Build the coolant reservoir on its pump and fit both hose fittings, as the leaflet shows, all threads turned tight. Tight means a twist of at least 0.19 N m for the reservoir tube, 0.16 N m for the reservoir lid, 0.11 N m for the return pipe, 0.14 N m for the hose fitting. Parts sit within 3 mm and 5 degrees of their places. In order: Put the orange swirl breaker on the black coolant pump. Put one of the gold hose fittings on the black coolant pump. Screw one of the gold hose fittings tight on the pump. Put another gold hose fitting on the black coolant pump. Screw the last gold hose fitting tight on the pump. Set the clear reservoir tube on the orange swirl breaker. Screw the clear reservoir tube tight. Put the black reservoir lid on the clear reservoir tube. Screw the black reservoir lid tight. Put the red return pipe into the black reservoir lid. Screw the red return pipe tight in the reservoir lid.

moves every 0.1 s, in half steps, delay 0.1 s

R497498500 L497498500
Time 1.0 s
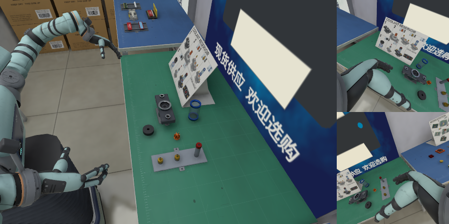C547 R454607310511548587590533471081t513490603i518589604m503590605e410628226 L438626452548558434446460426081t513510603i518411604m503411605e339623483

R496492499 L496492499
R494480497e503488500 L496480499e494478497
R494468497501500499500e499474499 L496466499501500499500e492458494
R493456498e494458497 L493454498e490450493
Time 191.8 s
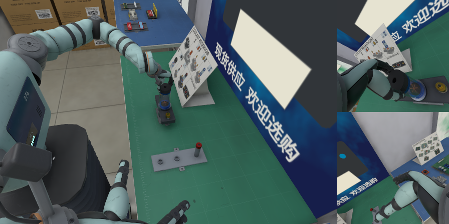C547 R496567278527548583583533454081t513490603i518589604m503590605e431583203 L500652429500600502425501434047t511491605i520431606m505432605e425597459

L500498500497588500500t503476496
L500498500497592500500i499509499
L499498499499588499500e466482514
L499498499499578499500
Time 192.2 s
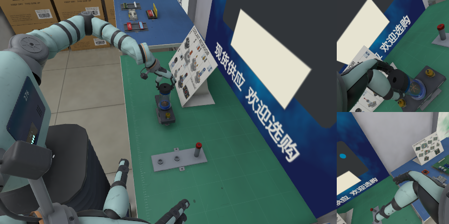C547 R496567279527548583583533454081t513490603i518589604m503590605e431583203 L500652429499600502400500493047t512491605i520431606m505432605e415595464

L499496499499566499500
L497496500499558499500
L497496500500554500500
L497496500500552500500
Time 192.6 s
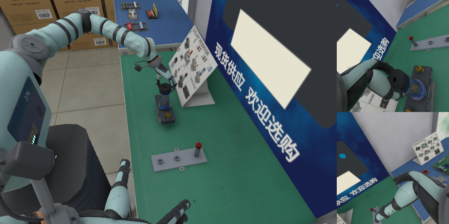C547 R496567279527548583583533454081t513490603i518589604m503590605e431583203 L500652429501600501409500541047t512490605i520430606m505432605e412593465

L497496500500552500500
L499496499500552500500t501478496i499511499
L497496497500552500500
L496496499500552500500
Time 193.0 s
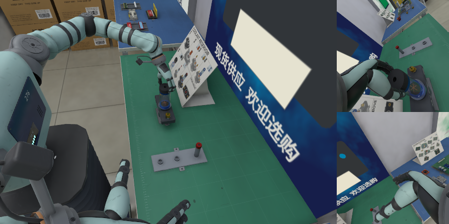C547 R496567279527548583583533454081t513490603i518589604m503590605e431583203 L500652429501600501431500573047t513490605i520430606m505431605e415596464

L497496500500552500500
L496496499500552500500
L496496499500552500500t498479496
L494496500500554500500
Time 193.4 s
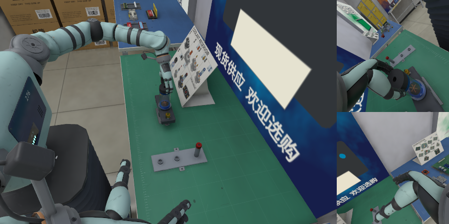C547 R496567279527548583583533454081t513490603i518589604m503590605e431583203 L500652429501600499464501593047t514490605i519430606m504431605e421601461

L494496500500554500500
L496496499500500500500t495479496
Lt490479496
hold
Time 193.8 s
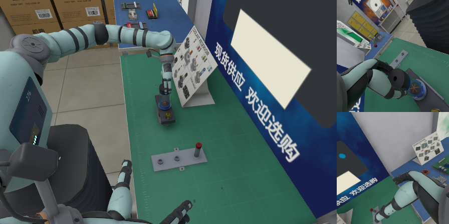C547 R497567279527548583583533454081t513490603i518589604m503590605e431583203 L501652429501600499479502598046t516490605i519429606m504432605e426602458

hold
Lt492479496i501512499m502510498
hold
Lt494480496i500511499
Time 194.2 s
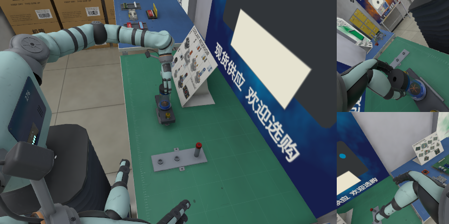C547 R496567279527548583583533454081t513490603i518589604m503590605e431583203 L500652429501600499478502598047t515490605i519430606m504432605e425602458

L494496500500500500500t496490499i500505500m501505499
L494496500500494500500t500499500i499500500m499500500
L496496501500490500500t500501500i500499500m500499500
L496494501500490500500t500501500i500498500m500498500
L497494500500490500500t500502500i500498500m500498500
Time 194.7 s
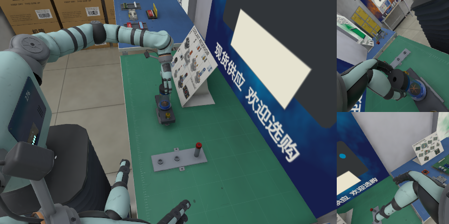C547 R496567279527548583583533454081t513490603i518589604m503590605e431583203 L500652429502600498474502596049t515491605i519428606m503430605e424602459

L497496500501490499500t500503500i500497500m500497500
L497486500501488499500t500510500i500491500m501491500
L499470499500486497500t499507500i501494500m502495500
L503458489503484489500t498496500i501507500m502505500
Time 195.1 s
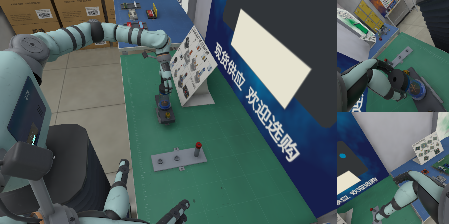C547 R496567279527548583583533454081t513490603i518589604m503590605e431583203 L500651429502600499467501594054t514493605i519425606m504428605e422601460

L509454475505482479500t498489500i501510500m501512500
L515462463505480473500i500510500
L520476455503480469500t500497500i500504500m500505500
L525486451500480466500t500498500i500504500m500502500
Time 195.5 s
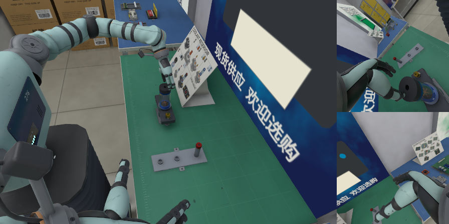C547 R496567279527548583583533454081t513490603i518589604m503590605e431583203 L503642424515599504453504588046t512490605i520430606m505433605e417597463

L525492448498480466500t500498500i500504500
L528498442493480470500t500496499i500502499m500503499
L535502435488478476500t500499500i500502500m500501500
L539508426483476483500t500499500
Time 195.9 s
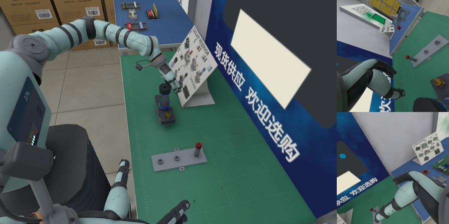C547 R496567279527548583583533454081t513490603i518589604m503590605e431583203 L510640413537593507442517580040t512488605i520434606m505435605e417600463

L544514419480474488500m500499500
L548518417479470493500m500499500
L549522416477470494500
L546526421479470501500
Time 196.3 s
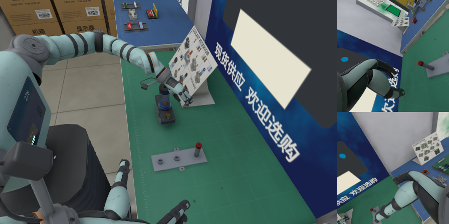C547 R496567279527548583583533454081t513490603i518589604m503590605e431583203 L519642398544590502432532566039t512487605i520435606m505435605e427613454

L542528428483472511500
L538528438487474521500
L533526448491478528500
L529528455495480530500
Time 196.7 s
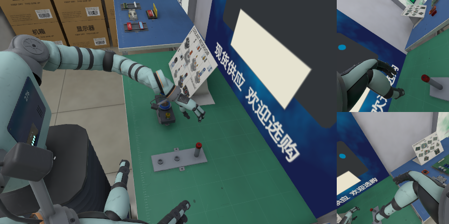C547 R496567278527548583583533454081t513490603i518589604m503590605e431583203 L530649380537593498416534543039t512487605i520435606m505435605e438625438

L526530461498480530500
L523536466500480531500
L519542473501480530500
L510540482501482524500
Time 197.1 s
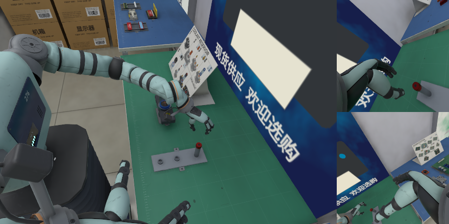C547 R496567278527548583583533454081t513490603i518589604m503590605e431583203 L536657370515599499405514529039t512487605i520435606m505435605e449623424

L503532492503484514500
L500522500503490506500
L497512503501496501500
hold
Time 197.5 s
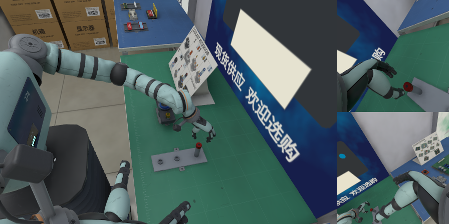C547 R496567278527548583583533454081t513490603i518589604m503590605e431583203 L537665368502600501402502518039t512487605i520435606m505435605e453623415

hold
hold
L497516500
L494536500
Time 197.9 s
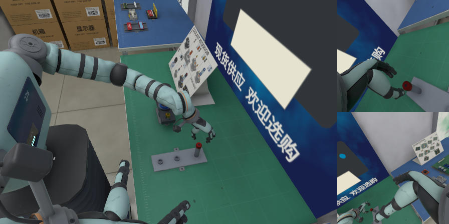C547 R496567278527548583583533454081t513490603i518589604m503590605e431583203 L537666368502600501402502517039t512487605i520435606m505435605e453624415

L494538500499500501500
L496534501
L497524503
L497516503
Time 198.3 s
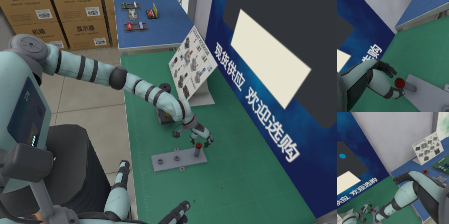C547 R496567278527548583583533454081t513490603i518589604m503590605e431583203 L537675368501600501402501517039t512487605i520435606m505435605e452627413

L497508500
L497504500
hold
hold
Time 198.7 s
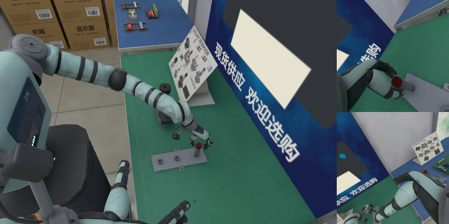C547 R496567278527548583583533454081t513490603i518589604m503590605e431583203 L537677368501600501402501517039t512487605i520435606m505435605e451628413

hold
Lt500494499i500507499m500505500
Lt500488499i500512499m500511500
Lt500489500i500506500m500511500
Lt500496500i500505500m500505500
Lt500502500i499500500m500500499
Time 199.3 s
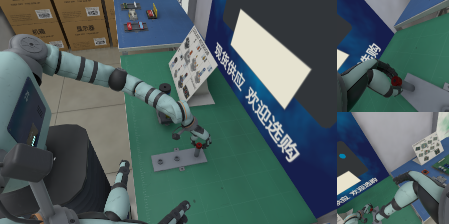C547 R496567278527548583583533454081t513490603i518589604m503590605e431583203 L537677368501600501402501517022t512478604i520444605m505444605e451628413

Lt501496499i500503499m500501499
Lt501489497i499505498m500505498
Lt501487496i500506498
Lt501491498i500504499m500503499
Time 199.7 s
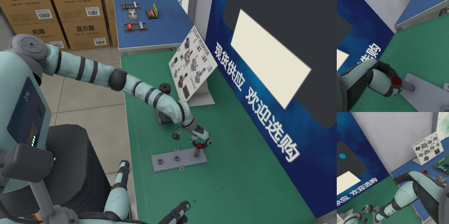C547 R496567278527548583583533454081t513490603i518589604m503590605e431583203 L537677368501600501402501517020t513478604i520445605m505445604e451628413

Lt501491498i499506499m500504499
hold
Li499506499m499505499
Lt501490498
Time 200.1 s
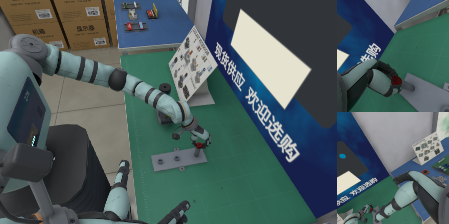C547 R496567278527548583583533454081t513490603i518589604m503590605e431583203 L537677368501600501402501517019t512477604i520446605m506446604e451628413

L497488503500498500500
L497470503500492500500
L497450500500488500500
L497436500500486500500
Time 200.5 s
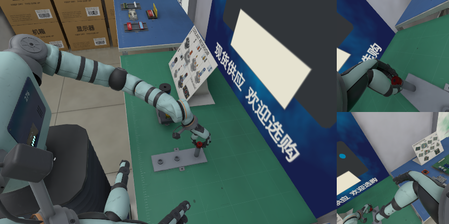C547 R496567278527548583583533454081t513490603i518589604m503590605e431583203 L537674368501600501401501515018t512477604i520446605m505446605e452627413

L497422503500482500500
L494410506500478500500t502488497i499507498m500505498e517466506
L486406522500474500500t502487496m500506498
L471412545500472500500t502485495i499508497m500507497
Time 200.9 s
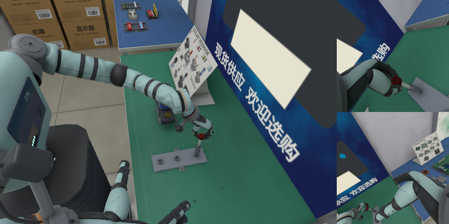C547 R496567278527548583583533454081t513490603i518589604m503590605e431583203 L536658368501600501400501501018t512477604i520446605m505446605e454622415

L460422565500472500500
L452434577501474501500t501486496
L449444583501474501500
L448450587501472501500
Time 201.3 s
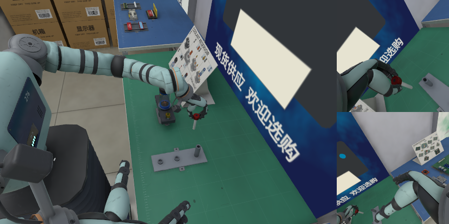C547 R496567278527548584583533454081t513490603i518589604m503590605e431583203 L529642381502600501402502481017t513476604i520446605m505447605e452619424

L446452588501472501500
L446458588500472503500
L446460588500472503500
L445464590501472501500
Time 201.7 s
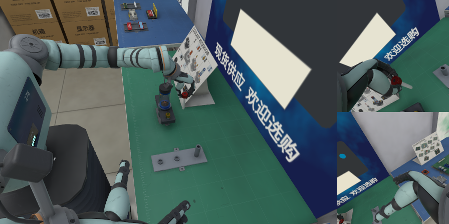C547 R496567278527548584583533454081t513490603i518589604m503590605e431583203 L518632400502600501408502460017t512477604i520446605m505447604e444616437

L446470588501474501500
L451476581500476503500
L455482572500478503500
L461490563500482503500
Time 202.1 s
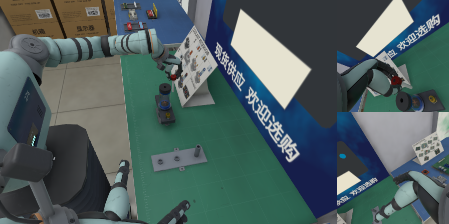C547 R496567278527548584583533454081t513490603i518589604m503590605e431583203 L507625418501600502418502443017t512477604i520446605m505447604e435611450

L471500548500484503500
L483512525501486501500
L491516511500492500500
L494510506
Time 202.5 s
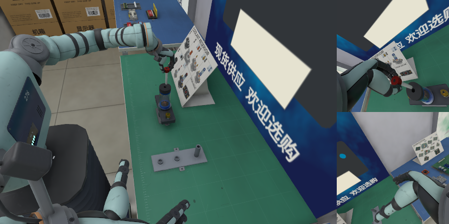C547 R496567279527548583583533454081t513490603i518589604m503590605e431583203 L501626428500600502425501434017t512477604i520446605m505447604e428608455

L496504504
L497500503501500501500
L497498500
hold
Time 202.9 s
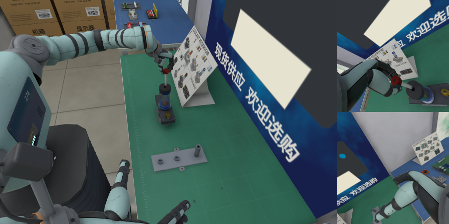C547 R496567279527548583583533454081t513490603i518589604m503590605e431583203 L500628429500600502426501433017t512477604i520446605m505447604e427609456

hold
L497498500
L493500501
L493504501
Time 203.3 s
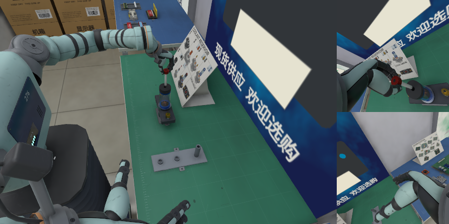C547 R496567279527548583583533454081t513490603i518589604m503590605e431583203 L500628429500600502426501433017t512477604i520446605m505447604e427609456

L496506501
L497508500
L497508500
L497508500
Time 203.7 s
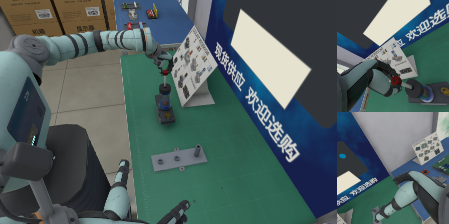C547 R496567279527548583583533454081t513490603i518589604m503590605e431583203 L500630429500600502426501433017t512477604i520446605m505447604e426610456

L499508501
L499508501
L497508500
L497504500
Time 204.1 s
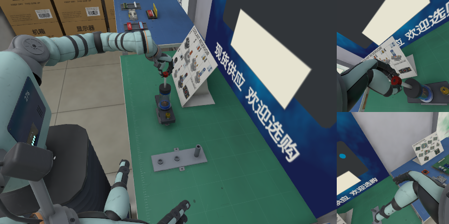C547 R496567279527548583583533454081t513490603i518589604m503590605e431583203 L500632429500600502426501433017t512477604i520446605m505447604e426612456

hold
hold
L497512500e496520496
L497528500
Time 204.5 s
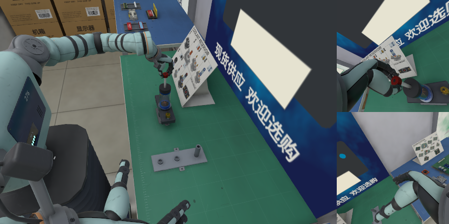C547 R496567279527548583583533454081t513490603i518589604m503590605e431583203 L500633429500600502426501433017t512477604i520446605m505447604e425612456

L499534499
L499536501
L497534500
L499528499
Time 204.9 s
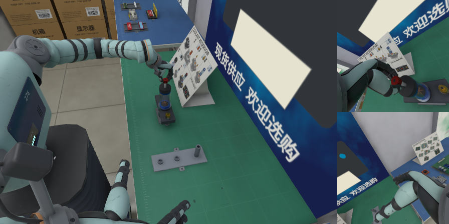C547 R496567279527548583583533454081t513490603i518589604m503590605e431583203 L500640429499600502426501433017t512477604i520446605m505447604e424618454

L499520499
L497514500t503485496i498508498
L497508500
L497504500
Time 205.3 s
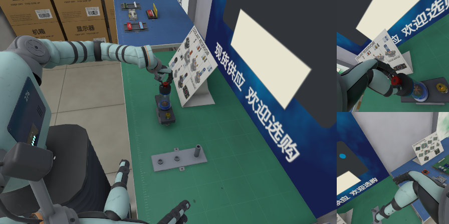C547 R496567279527548583583533454081t513490603i518589604m503590605e431583203 L500646429499600502426501433018t513477604i520446605m505447604e423621454

L499504501
L500504500
hold
L499504501
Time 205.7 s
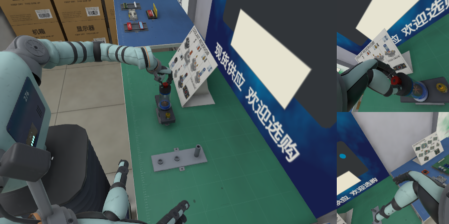C547 R496567278527548583583533454081t513490603i518589604m503590605e431583203 L500647429500600502426501433017t513477604i519447605m505447604e422621453

L499504501499500499500
hold
hold
L499504501500528500500
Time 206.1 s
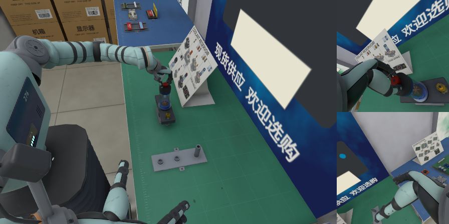C547 R496567278527548583583533454081t513490603i518589604m503590605e431583203 L500647429501600502426501433017t513477604i519447605m505447604e422622453

L499502499499556501500
L497502500499578501500
L497502500500594500500
L497500500500600500500t501485496m501506498
